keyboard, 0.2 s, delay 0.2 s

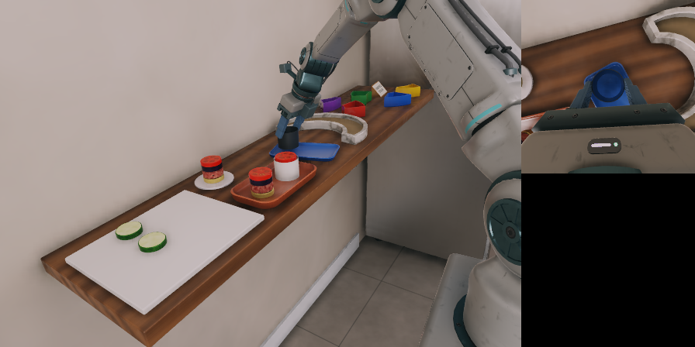R 43 346 1001, -35 87 35, 72 1 69, 59. Camera 414, -4 43 90, 100 10 0

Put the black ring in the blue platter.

> f2 x2
